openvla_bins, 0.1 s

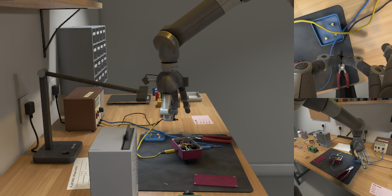R 89 72 1263, 6 96 27, 37 -28 89, 1, tips 0 -17 159, 30 99 174, 0 7 160, -30 105 172. Camera 1289, -2 -97 -22

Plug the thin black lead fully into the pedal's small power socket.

130 129 123 130 143 130 0 128 128 128 128 127 128 128 127 127 128 126 129
